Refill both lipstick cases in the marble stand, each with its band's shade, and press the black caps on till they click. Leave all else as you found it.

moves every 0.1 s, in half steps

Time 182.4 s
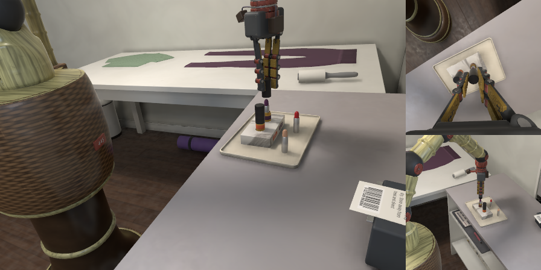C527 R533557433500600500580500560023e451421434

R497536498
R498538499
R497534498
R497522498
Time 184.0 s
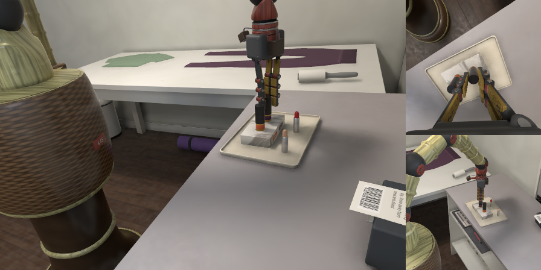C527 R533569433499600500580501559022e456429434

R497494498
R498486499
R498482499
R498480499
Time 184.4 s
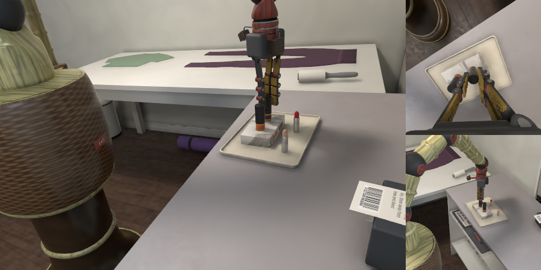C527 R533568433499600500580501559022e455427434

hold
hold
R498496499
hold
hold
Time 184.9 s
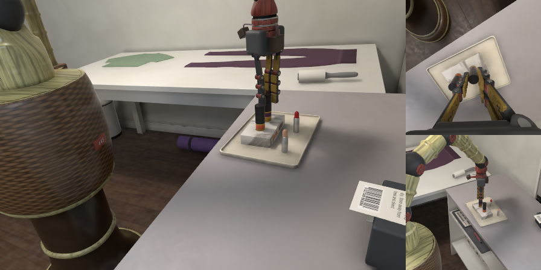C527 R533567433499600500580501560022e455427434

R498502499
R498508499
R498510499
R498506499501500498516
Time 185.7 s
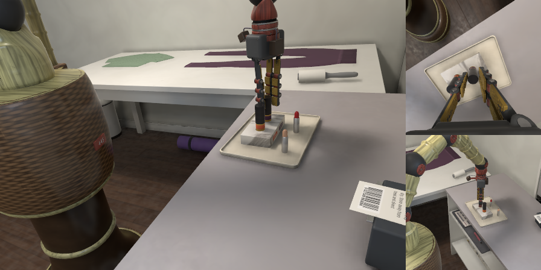C527 R534569433500600500580500560034e456428434

hold
hold
R497496498
hold
hold
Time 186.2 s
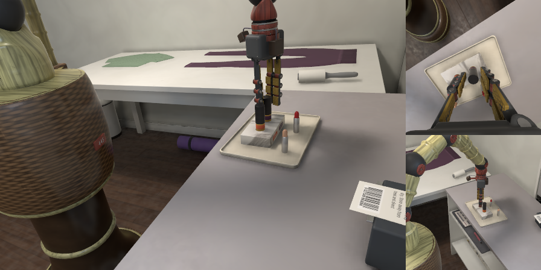C527 R533569433500600500580500559039e456428434

R497476498
R496452500500500500531
R491428500
R482420499
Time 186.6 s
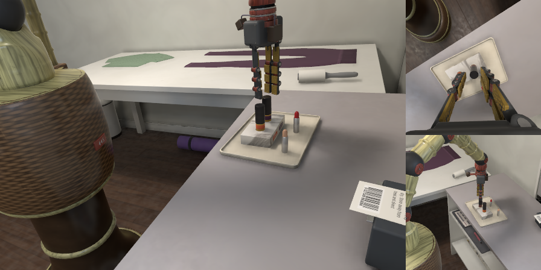C527 R532559434500600500580500560039e452422434

R469420499
R453434499
R450454499
R459472500
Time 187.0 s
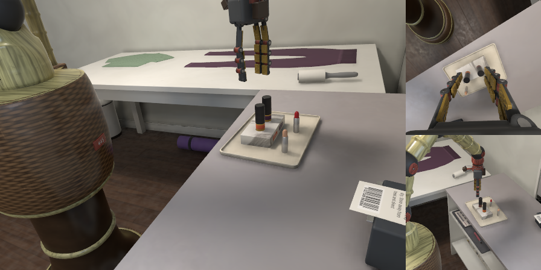C527 R523546434501600500580499560064e441412434

R478488499
hold
hold
hold
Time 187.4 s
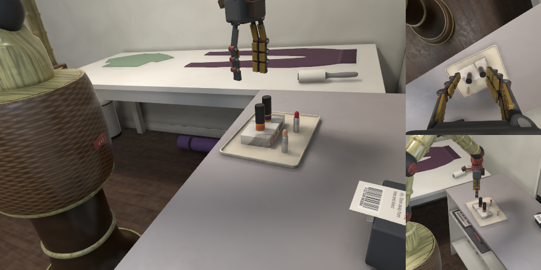C527 R522546434500600500580500560070e440410434

hold
hold
hold
R497496498
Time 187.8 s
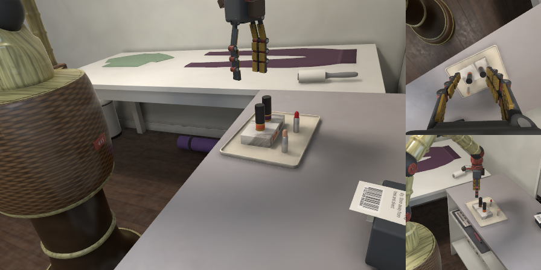C527 R522546434500600500580500560070e440410434

hold
hold
R497496498
hold
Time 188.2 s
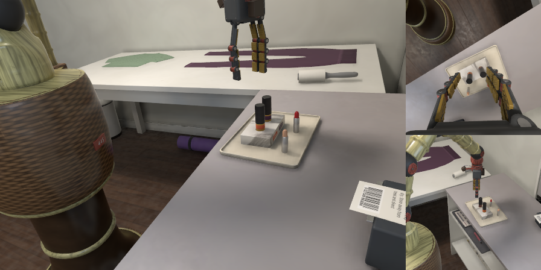C527 R522546434500600500580500560070e440410434

hold
hold
hold
hold
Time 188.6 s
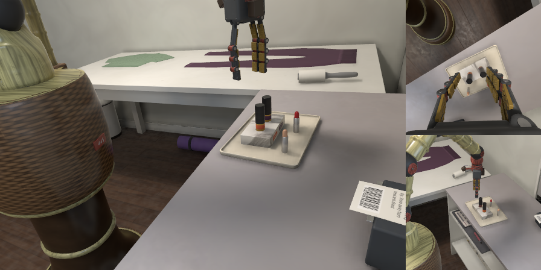C527 R522546434500600500580500560070e439410434

done
